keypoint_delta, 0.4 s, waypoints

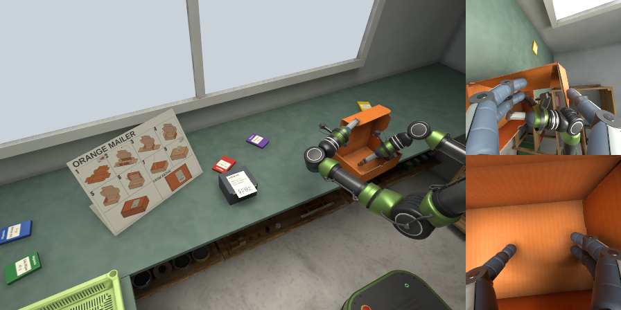R 609 864 895, -17 90 40, 87 -5 49, 86, tips 0 -52 145, 12 50 147, -12 51 146. L 463 683 876, 63 26 73, 39 -92 -2, 63, tips 0 45 146, 12 -34 146, -12 -37 146. Base. Camera 1685, 0 68 73, 100 0 0

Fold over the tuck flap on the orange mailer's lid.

R501512500507503501499502497t500501501i500500500m500496500 L492525494481536505515473496t500478496i500514498m500514498 B500500500
